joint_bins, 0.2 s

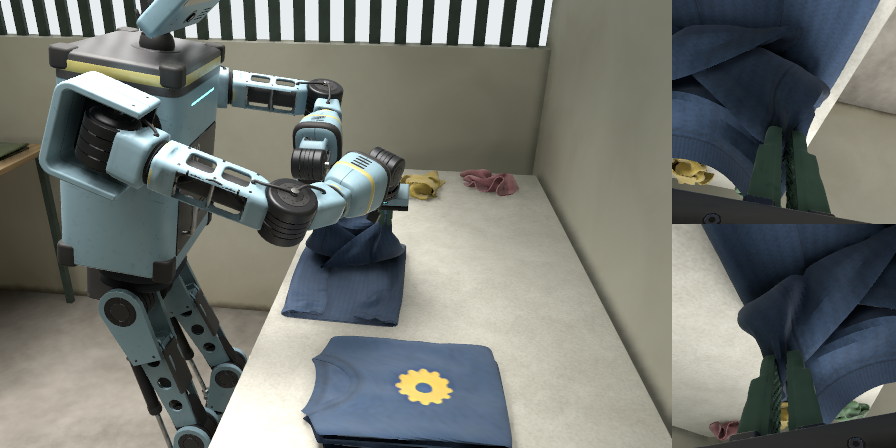R joints 76 6 -74 70 -102 65 -29, 508 106 960, 5 54 -84, -100 7 -1, 7. L joints 92 14 -104 108 78 -111 2, 346 118 959, 6 55 -83, -100 9 -2, 6. Torso joints 511. Base. Camera 473 -1210 1540, -6 91 -41, 100 7 0

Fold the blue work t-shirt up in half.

130 115 127 113 128 127 124 18 130 139 125 135 127 130 127 10 128 126 116 126
